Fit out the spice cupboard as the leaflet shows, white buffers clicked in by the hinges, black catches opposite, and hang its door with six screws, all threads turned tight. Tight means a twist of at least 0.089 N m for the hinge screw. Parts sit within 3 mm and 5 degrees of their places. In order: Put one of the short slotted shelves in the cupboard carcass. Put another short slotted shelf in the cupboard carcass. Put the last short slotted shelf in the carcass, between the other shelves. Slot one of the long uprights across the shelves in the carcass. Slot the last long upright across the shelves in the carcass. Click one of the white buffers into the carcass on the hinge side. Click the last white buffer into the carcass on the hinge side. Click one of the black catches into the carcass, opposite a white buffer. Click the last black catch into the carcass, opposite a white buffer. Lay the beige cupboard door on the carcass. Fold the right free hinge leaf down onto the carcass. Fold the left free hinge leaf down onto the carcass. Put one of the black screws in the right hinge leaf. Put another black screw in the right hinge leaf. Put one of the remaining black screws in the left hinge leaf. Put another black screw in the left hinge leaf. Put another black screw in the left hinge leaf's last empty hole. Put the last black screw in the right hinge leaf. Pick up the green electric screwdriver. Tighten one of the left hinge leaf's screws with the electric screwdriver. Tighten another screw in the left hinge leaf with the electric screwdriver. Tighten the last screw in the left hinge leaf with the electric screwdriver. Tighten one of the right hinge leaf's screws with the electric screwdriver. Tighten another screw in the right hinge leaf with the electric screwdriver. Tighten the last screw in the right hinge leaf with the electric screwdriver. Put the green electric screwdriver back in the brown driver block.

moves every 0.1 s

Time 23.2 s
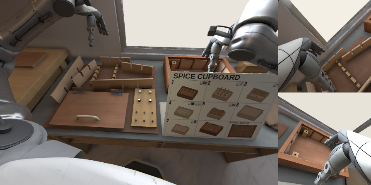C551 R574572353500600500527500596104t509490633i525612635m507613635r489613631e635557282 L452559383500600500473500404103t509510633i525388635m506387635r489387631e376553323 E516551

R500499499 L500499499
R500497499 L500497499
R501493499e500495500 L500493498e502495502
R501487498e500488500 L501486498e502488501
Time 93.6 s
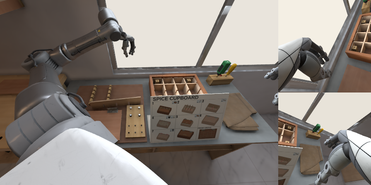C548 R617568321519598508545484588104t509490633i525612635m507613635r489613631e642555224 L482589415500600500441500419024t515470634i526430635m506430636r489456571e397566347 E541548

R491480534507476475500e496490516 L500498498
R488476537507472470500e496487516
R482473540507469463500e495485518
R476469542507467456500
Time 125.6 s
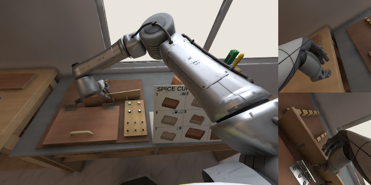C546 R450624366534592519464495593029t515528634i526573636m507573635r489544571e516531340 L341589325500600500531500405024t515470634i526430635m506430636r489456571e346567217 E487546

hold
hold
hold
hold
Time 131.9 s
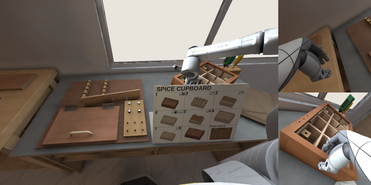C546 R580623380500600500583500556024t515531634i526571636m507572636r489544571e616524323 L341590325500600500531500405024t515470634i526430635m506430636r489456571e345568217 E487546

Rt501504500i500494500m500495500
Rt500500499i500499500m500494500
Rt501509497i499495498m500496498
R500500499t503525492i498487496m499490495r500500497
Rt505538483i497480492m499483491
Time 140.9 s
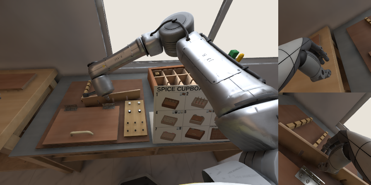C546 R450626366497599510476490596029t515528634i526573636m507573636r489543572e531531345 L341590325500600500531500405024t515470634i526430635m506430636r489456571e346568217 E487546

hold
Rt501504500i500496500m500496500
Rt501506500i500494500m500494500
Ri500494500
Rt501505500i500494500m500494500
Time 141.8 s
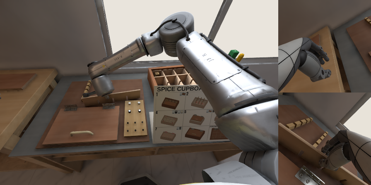C546 R450626366497599510476489596007t516538635i526561636m507561636r489543572e531531345 L341590325500600500531500405024t515470634i526430635m506430636r489456571e346568217 E487546

Rt500500499i500498500m500494500
Rt502521492i497489495m499490495r500500498
Rt506541478i495480489m498482488r500500497
Rt509554464i494473485m497476482r500500497
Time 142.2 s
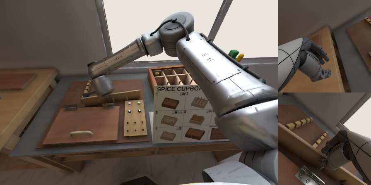C546 R450626366497599510476489596003t517539634i525558635m507558636r489544570e531531345 L341590325500600500531500405024t515470634i526430635m506430636r489456571e346567217 E487546

R501496499t508552465r500500497
R502490499t508551466r500500497
R502484499t508550467i494472485r500500497
R501480499t508550467m497475483r500501497
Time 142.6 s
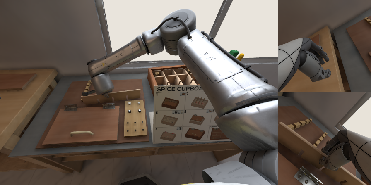C546 R450623366497599510476489596002t517541633i525559636m507558635r489544566e532529345 L341590325500600500531500405024t515470634i526430635m506430636r489456571e346567217 E487546

R501478499t507550467r500501497
R501478500t508550467r500501497
R501483500t508550467i493473485r500501497
R501491499t507550467
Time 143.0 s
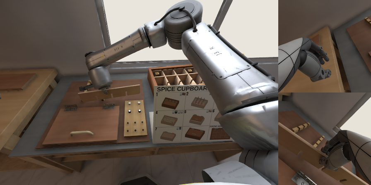C546 R450615366497599510476489596002t517540633i526559635m507558635r489545562e533524344 L341590325500600500531500405024t515470634i526430635m506430636r489456571e346567217 E487546

Rt507550467r500501498
Rt507550467r500501499
Rt507550467r500501499
R502492500t507550467
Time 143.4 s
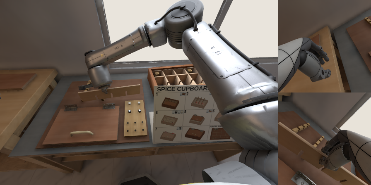C546 R450614366497599510476490596002t517541633i526559635m507558635r489546560e533523344 L341590325500600500531500405024t515470634i526430635m506430636r489456571e346567217 E487546

R502480499t507550467
R501466499t507550467
R501458499t507550467
R503454500t507550467
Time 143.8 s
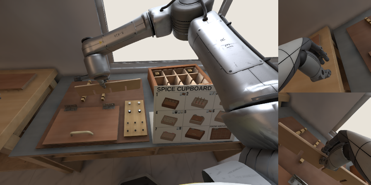C546 R450601366497599510476489596002t517541633i526559635m507558635r489546560e536516343 L341590325500600500531500405024t515470634i526430635m506430636r489456571e346567217 E487546

R506453500t507550467
R516458503t507550467
R529467507t507550467
R541478511t507550467e539486497
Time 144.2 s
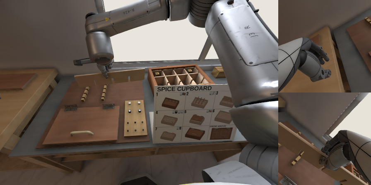C546 R458585368497599510476489596002t517541633i526559635m507558635r489546560e546507341 L341590325500600500531500405024t515470634i526430635m506430636r489456571e346568217 E487546

R548488513t507550467m497474482e543491497
R551496513500501499500t507550467
R552500514t507550467
R552501514t507550467
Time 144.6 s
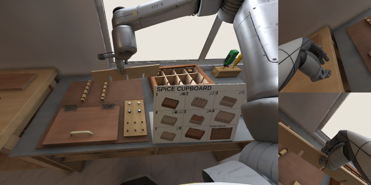C546 R478584374498599511476489597002t517540633i526559635m507558635r489546560e565504339 L341589325500600500531500405024t515470634i526430635m506430636r489456571e346567217 E487546

R552500514500501500500t507550467
R552500513t507549467
R552501513t507549467
R552501514500501499500t507549468e542504486
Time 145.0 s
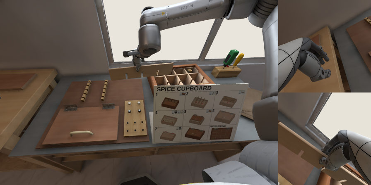C546 R499585380497599511477489597002t517541633i526559635m507558635r489546560e585506335 L341589325500600500531500405024t515470634i526430635m506430636r489456571e346568217 E487546

R552500514t507549468e541502483
R552500513t506549468e539504482
R552500513500501500500t506549468e539508481
R552500514t506549468e536508480
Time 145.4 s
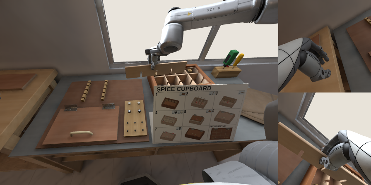C546 R520585386498599511478489597002t517541633i526559635m507558635r489546560e602508327 L341590325500600500531500405024t515470634i526430635m506430636r489456571e346568217 E487546

R553501514500501500500t506549468e533508479
R552501514t506549468e531508479
R552500513500501500500t506549468e529508478
R551500513t506549468e526508479
